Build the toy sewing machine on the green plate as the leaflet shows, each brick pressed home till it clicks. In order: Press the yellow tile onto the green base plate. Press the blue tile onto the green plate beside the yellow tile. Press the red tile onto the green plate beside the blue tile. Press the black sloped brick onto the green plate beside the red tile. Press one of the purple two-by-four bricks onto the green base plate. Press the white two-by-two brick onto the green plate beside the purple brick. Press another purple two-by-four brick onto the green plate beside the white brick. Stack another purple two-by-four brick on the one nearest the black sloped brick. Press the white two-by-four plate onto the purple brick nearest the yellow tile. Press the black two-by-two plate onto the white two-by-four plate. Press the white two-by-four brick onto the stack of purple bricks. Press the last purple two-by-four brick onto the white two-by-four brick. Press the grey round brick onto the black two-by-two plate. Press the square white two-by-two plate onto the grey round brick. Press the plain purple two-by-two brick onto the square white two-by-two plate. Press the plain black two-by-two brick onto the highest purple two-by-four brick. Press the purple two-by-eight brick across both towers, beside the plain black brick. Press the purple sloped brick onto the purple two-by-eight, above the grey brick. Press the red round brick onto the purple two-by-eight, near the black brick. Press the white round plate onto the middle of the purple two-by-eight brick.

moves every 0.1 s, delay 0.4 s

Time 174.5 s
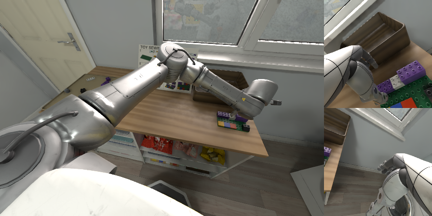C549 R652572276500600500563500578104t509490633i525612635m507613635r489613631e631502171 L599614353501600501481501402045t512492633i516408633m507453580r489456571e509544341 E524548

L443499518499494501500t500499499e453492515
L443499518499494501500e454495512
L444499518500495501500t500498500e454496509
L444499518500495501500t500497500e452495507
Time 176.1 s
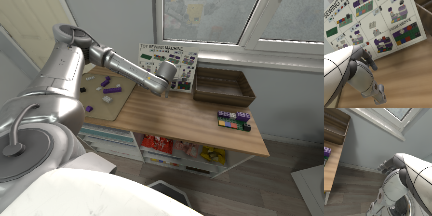C549 R653571276500600500563500578104t509490633i525612635m507613635r489613631e631501171 L507612383500600500510500400025t515478622i517420623m507453581r489456571e426534354 E524548

L445499517500495500500
L444499517500494500500
L445499518501494500500
L445499518501495501500
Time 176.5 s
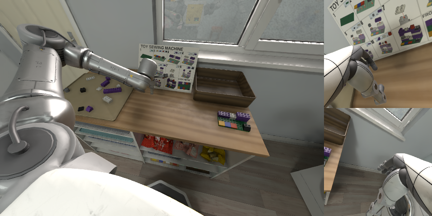C549 R653571276500600500563500578104t509490633i525612635m507613635r489613631e632502171 L484613391500600500517500401025t515478622i517420623m507453581r489456571e408533345 E524548

L445499517500495501500
L445498517500495500500e481493480
L445498518500495500500e483493481
L445498517501495500500e486495483
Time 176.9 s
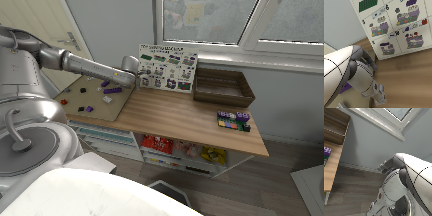C549 R653572276500600500563500578104t509490633i525612635m507613635r489613631e632502171 L461613399500600500525500403025t515478622i517420623m507453581r489456571e394531336 E524548

L445499517501495500500
L445498517501495500500
L445498517500494500500
L445499517500494500500
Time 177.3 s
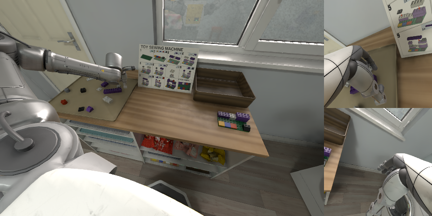C549 R653572276500600500563500578104t509490633i525612635m507613635r489613631e632502171 L438613407500600499532499405025t515478622i517420623m507453581r489456571e385529327 E524548

L446499518501495501500
L445499517501495501500
L445498517501495500500
L446498517501495500500e503501505
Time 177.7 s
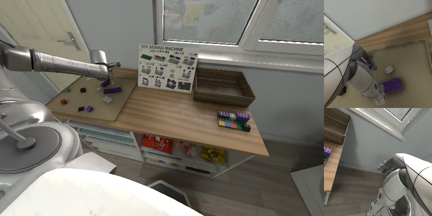C549 R653571276500600500563500578104t509490633i525612635m507613635r489613631e632502171 L415612414500600499539499408025t515478622i517420623m507453581r489456571e380528320 E524548

L446498517500495501500
L448497517500495501500
L452498515501495501500
L458498513501496501500
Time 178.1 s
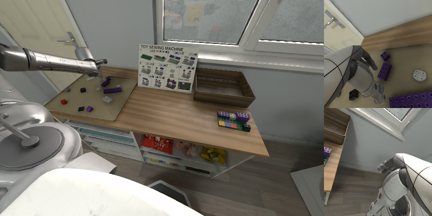C549 R653571276500600500563500578104t509490633i525612635m507613635r489613631e632502171 L392612422501600500545499411025t515478622i517420623m507453581r489456571e379528319 E524548

L466499511501497501500
L474499509501497501500
L482499506
L488498503
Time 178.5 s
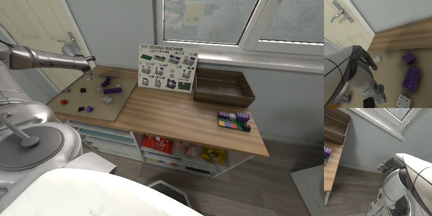C549 R653572276500600500563500578104t509490633i525612635m507613635r489613631e632502171 L370612429500600499551499414025t515478622i517420623m507453581r489456571e381530322 E524548

L494498501
hold
hold
hold
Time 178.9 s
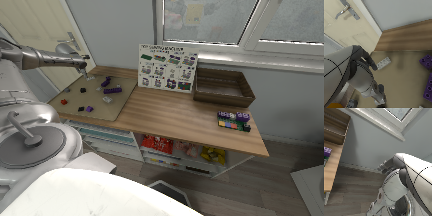C549 R653571276500600500563500578104t509490633i525612635m507613635r489613631e632502171 L360612433500600500554500416025t515478622i517420623m507453581r489456571e384534326 E524548

hold
hold
L502499498
hold
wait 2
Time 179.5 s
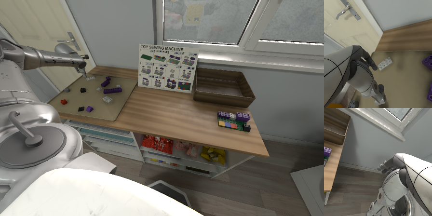C549 R653571276500600500563500578104t509490633i525612635m507613635r489613631e632502171 L359612433500600500554500416025t515478622i517420623m507453581r489456571e384534327 E524548

B502502500
B508511500
B517524500
B524533500
B525533500
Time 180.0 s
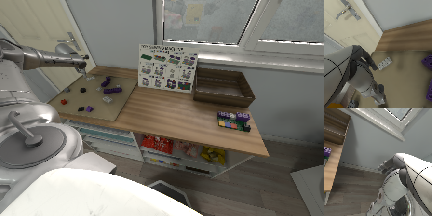C549 R653571276500600500563500578104t509490633i525612635m507613635r489613631e632502171 L359612433500600500554500416025t515478622i517420623m507453581r489456571e384534326 E524548

B519526500
B509513500
hold
L504490492
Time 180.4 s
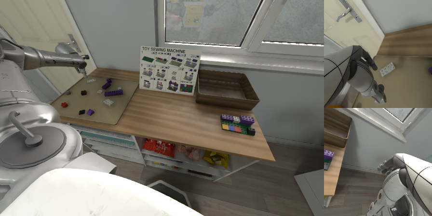C548 R653572277500600500563500578104t509490633i525612635m507613635r489613631e632502173 L359611434499600501554501416025t515478622i517420623m507453581r489456571e383535328 E524548

hold
hold
hold
hold
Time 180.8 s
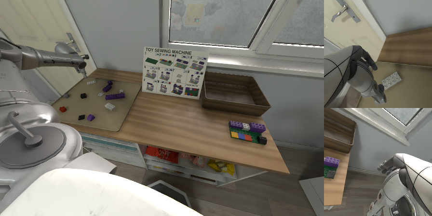C549 R653571275501600500563500578104t509490633i525612635m507613635r489613631e633501169 L360613432500600500554500416025t515478622i517420623m507453581r489456571e384533324 E524548

hold
hold
hold
hold
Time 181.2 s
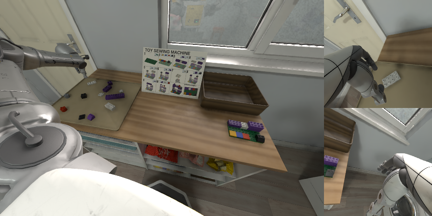C549 R653572276500600500563500578104t509490633i525612635m507613635r489613631e633502171 L360612433500600500554500416025t515478622i517420623m507453581r489456571e384534326 E524548

L500506502
L500513505
L501523509
L501529511500499500500
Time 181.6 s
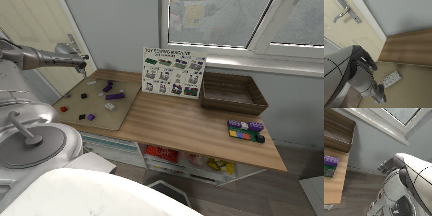C549 R653571276500600500563500578104t509490633i525612635m507613635r489613631e632502171 L359612433500600500554500416025t515478622i517420623m507453581r489456571e384534326 E524548

L501531508
L500527504
L500520500
L500512499501500500500
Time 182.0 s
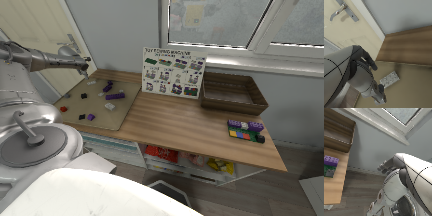C549 R653571276500600500563500578104t509490633i525612635m507613635r489613631e632502171 L360618435500600500554500416025t515478622i517420623m507453581r489456571e386538330 E524548

L501505499
L500501499
hold
Lt500498500i500502500
